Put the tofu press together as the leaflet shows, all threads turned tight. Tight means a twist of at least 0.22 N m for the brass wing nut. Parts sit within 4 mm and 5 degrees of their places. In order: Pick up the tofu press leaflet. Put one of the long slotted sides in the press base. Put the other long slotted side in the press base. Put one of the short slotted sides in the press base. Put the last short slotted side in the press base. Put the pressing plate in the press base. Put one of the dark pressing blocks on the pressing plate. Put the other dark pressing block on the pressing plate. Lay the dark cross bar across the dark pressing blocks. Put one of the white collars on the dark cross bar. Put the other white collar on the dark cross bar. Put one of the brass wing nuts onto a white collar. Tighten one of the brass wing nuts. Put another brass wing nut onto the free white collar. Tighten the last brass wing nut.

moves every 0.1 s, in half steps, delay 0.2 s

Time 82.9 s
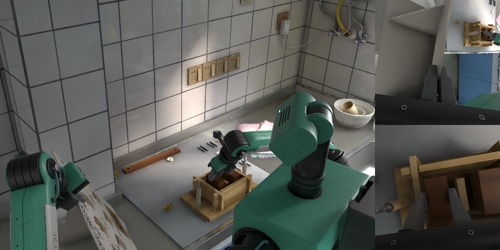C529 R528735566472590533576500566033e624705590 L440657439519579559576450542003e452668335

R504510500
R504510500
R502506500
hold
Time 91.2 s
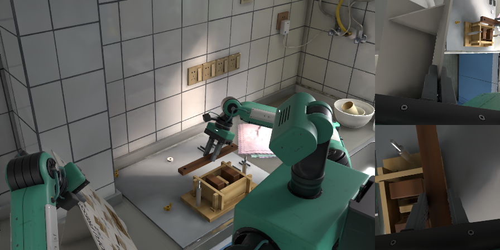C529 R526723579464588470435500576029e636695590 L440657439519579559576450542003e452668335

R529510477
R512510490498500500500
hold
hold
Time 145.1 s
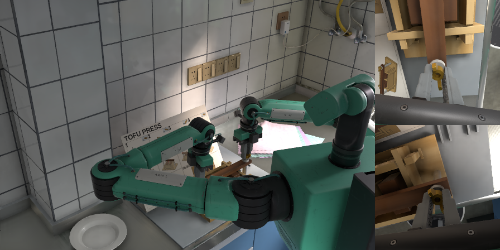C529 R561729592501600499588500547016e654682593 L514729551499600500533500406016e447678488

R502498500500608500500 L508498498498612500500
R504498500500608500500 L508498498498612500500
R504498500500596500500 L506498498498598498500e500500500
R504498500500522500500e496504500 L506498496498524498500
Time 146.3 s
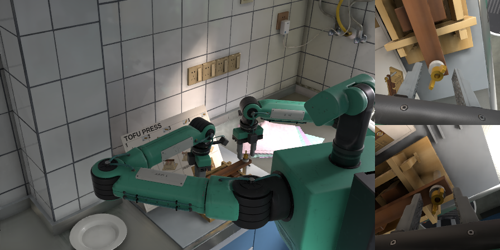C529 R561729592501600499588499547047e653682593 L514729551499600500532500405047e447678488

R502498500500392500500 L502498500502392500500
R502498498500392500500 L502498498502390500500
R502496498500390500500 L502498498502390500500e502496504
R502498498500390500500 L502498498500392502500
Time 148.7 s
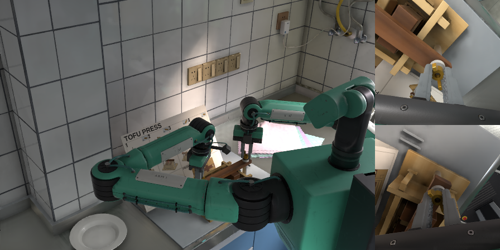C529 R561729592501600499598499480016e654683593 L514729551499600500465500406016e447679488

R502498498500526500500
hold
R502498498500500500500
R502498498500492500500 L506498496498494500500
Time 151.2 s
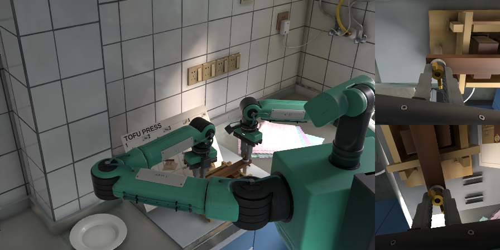C529 R561729592501600500445501583016e654680593 L514728551499600499591501541016e447678488

R504498498500610500500 L504498500498610500500
R504498496500610500500 L504498500500610500500
R504498496500608500500 L506498500500612500500e498498500
R502498496500608500500 L506498500500612500500
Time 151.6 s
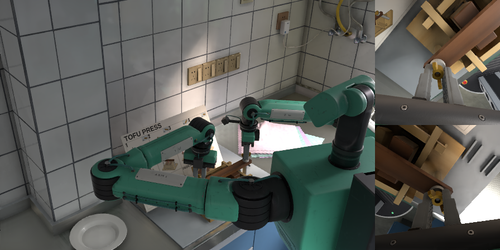C529 R561730592501600499520500598016e654681593 L514728551499600499594500466016e447678488

R502498496500610500500 L506498500498610500500
R502498496500610500500 L506498498498610500500
R502498496500610500500 L506498498498612500500
R502498496500608500500 L506498498498612498500e500496502
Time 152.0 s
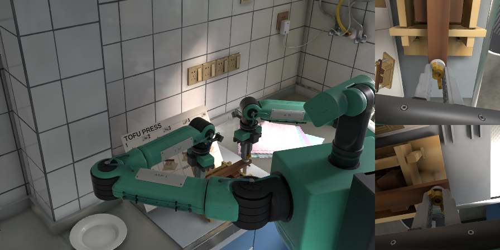C529 R561730592501600499583500555016e654682593 L514729551499600500542500409016e447678488

R502498496500608500500 L508498498498612498500
R502498496500610500500 L508498498498612498500
R502498496500596500500 L506498498498596500500
R502498496500522500500 L506498498498524500500
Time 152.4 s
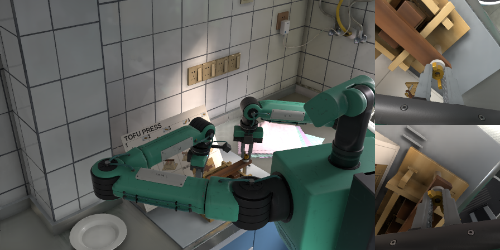C529 R561730592500600499598499480016e654684593 L514729551499600500466499406016e447677488

R500498496500442500531 L506498496500446500531
R500498496500398500500 L506498496500402498500e504498506
R502498496500390500500 L504498498500392500500
R502498498500390500500 L502498500500390500500
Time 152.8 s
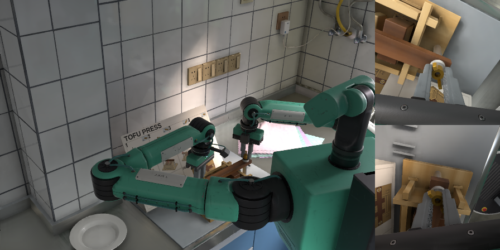C529 R561730592500600499592499461016e654684593 L514729551499600500448499415028e447678488

R502498498500390500500 L502498500502390500500
R502498498500390500500 L502498498502390500500e500496500
R502498498500390502500 L502498498502392500500
R502498498500392502500 L502498498502392500500
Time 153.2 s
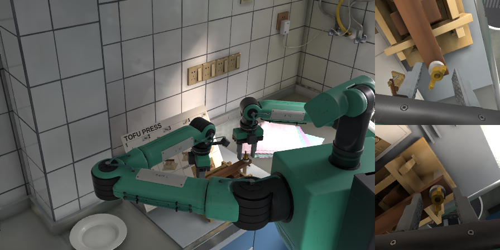C529 R561730592501600499593499538047e653683593 L515729551499600499523500403047e447678488

R504498500500392500500 L502498498500390500500
R502498500500390500500 L502498498500390500500
R502498498500390500500 L502498498502390500500e504496506
R502498498500392502500 L504498498502392502500
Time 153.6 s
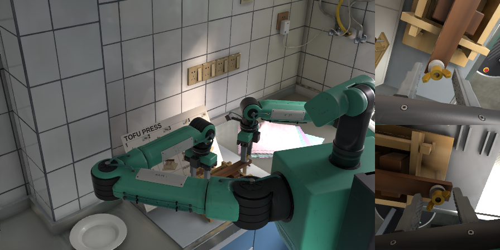C529 R561730592501600499539500592047e654681593 L515729551500600499585500448047e447678488

R502498498500392502500 L504496498502392500500
R502496500500392500500 L502496500502392500500
R502498498500404500460 L500498498500404500460
R502498498500478500460 L502498498500478500460e502496504
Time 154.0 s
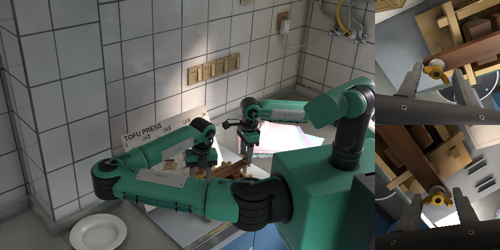C529 R561730592500600499462501593047e654681594 L515728551500600500597501523047e447678488

R504500498500558500468 L504498500500558500460
R504500498500600500500 L502498500500600502500
R502500498500610500500 L504498500498610500500
R504500498500612500500 L504498500498612500500e502496506
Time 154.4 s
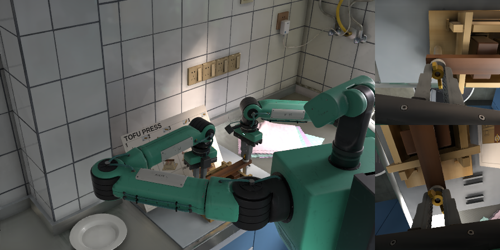C529 R561730592501600499445501584016e654680594 L514728551500600500591501542016e447678487

R504500498500610500500 L504498500500612500500
R504500496500610500500 L504498500500612500500
R504500496500610500500 L504498500500612500500
R504500496500610500500 L506498500500612500500
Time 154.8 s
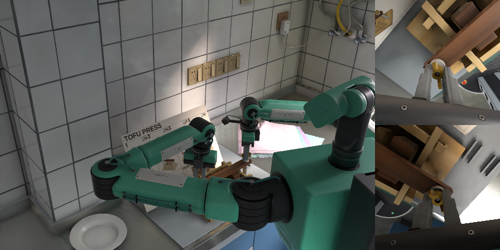C529 R561730592501600499520501598016e654681593 L514729551499600499594500466016e447677488

R502500496500610500500 L506498500500612500500e500498502
R502500496500610500500 L506498498498612500500
R502500496500610500500 L506498498498612500500
R502500496500610500500 L506498498498612500500
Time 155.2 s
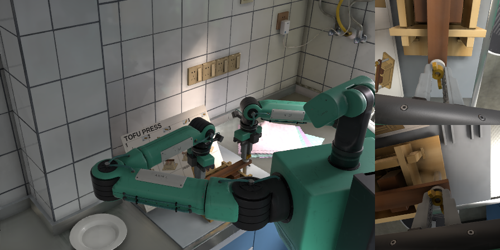C529 R561730592501600499583500555016e654682593 L514729551499600500542500409016e447678488

R502500494500610500500 L506498498498610498500
R502500494500610500500e496504500 L506498498498612500500e502498504
R502500496500602500500e494516498 L506498498498606500500
R500500496500566500500 L506498498498568500500
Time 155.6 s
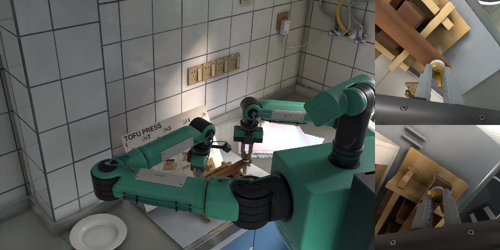C529 R562730592501600499598499480016e654683593 L514729551499600500466500406016e447678488

R500500496500528500500 L506498498498528500500
hold
hold
R500500496500456500500 L506498498500458500500
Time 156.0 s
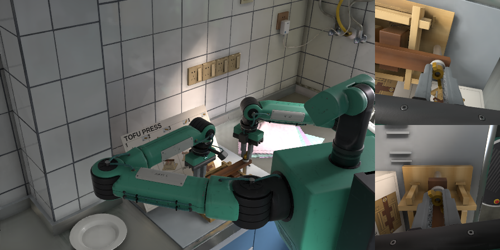C529 R562730592501600500577499436016e654685593 L514729551499600500426499433016e447677488

R500500496500412500531 L506498498500414498531
R500500494498390500500 L506498498500392498500
R500500496498390500500 L504498498500390500500
R502498498500390500500 L502498498502392502500e500496504
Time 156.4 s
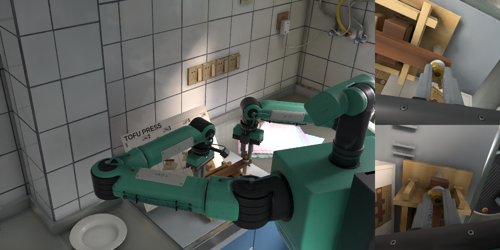C529 R562730592501600500588499452016e654684593 L514729551499600500440499420016e447678488

R502498498500390502500 L502498498502392500500
R502498498500392502500 L502498498502392500500
R502494498500392502500 L502496498502390500500
R502498498500390500500 L502498498500390500500
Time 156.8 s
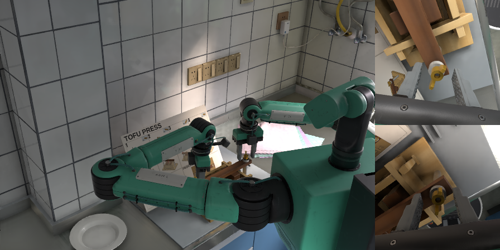C529 R561730591501600499592499538047e653684593 L515729551499600500523500403047e447678488

R502498498500392500500 L502498498500392500500e502498504
R502500498500392500500 L502500500502392500500
R504500498500390500500 L504500498502392502500
R504500498500390500500 L504500498500390500500
